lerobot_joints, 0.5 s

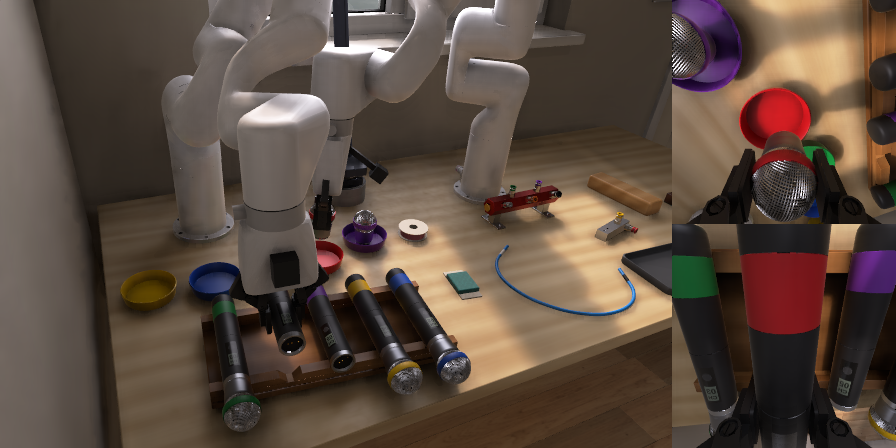R joints -83 -34 92 136 48 51 156, 477 -252 102, 5 2 -100, 0 100 2, 34. L joints 36 11 33 128 -15 37 152, 244 -126 115, 9 -9 -99, 95 -29 11, 46. Camera 1023 -362 585, -81 27 -52, 30 95 4
{"right_j1.pos": -83.4, "right_j2.pos": -34.1, "right_j3.pos": 91.6, "right_j4.pos": 136.0, "right_j5.pos": 47.8, "right_j6.pos": 50.8, "right_j7.pos": 155.9, "right_grip.pos": 39, "left_j1.pos": 36.5, "left_j2.pos": 10.7, "left_j3.pos": 32.8, "left_j4.pos": 127.9, "left_j5.pos": -14.5, "left_j6.pos": 37.2, "left_j7.pos": 152.3, "left_grip.pos": 52}

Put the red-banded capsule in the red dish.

{"right_j1.pos": -84.9, "right_j2.pos": -34.1, "right_j3.pos": 93.6, "right_j4.pos": 136.3, "right_j5.pos": 48.7, "right_j6.pos": 49.3, "right_j7.pos": 155.2, "right_grip.pos": 0, "left_j1.pos": 37.3, "left_j2.pos": 11.9, "left_j3.pos": 32.4, "left_j4.pos": 127.3, "left_j5.pos": -16.5, "left_j6.pos": 37.6, "left_j7.pos": 152.9, "left_grip.pos": 42}
